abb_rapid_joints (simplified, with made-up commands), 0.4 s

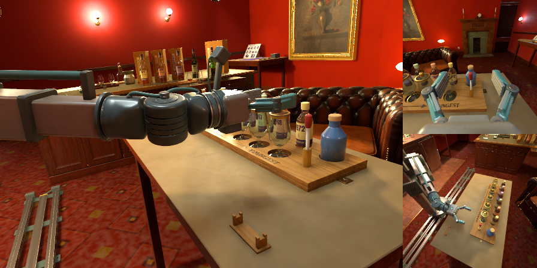R joints 86 84 95 94 -82 33 -100, 227 -828 201, 60 -80 0, -80 -60 1, 88. Torso joints 575. Base. Camera -310 -791 309, 93 21 -31, 19 -98 -9
MoveAbsJ [86.4,84.4,95.3,94.5,-82.0,33.4,-100.1], v10, fine, tool0;
g_MoveTo 88.4;
Set_torso [575.0];
Set_base [0.0,0.0,0.0];

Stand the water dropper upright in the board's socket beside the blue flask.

MoveAbsJ [87.3,86.4,86.3,85.4,-85.0,34.2,-96.5], v100, fine, tool0;
g_MoveTo 95.9;
Set_base [0.1,0.1,0.0];
